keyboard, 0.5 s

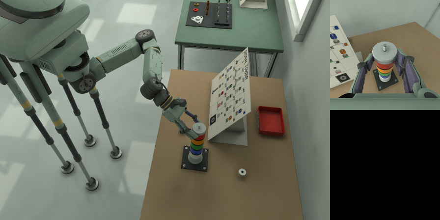R 106 912 624, 72 54 -44, -52 0 -85, 54. Base. Camera 1147, -2 78 62, 100 2 0

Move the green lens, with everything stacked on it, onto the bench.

> z13
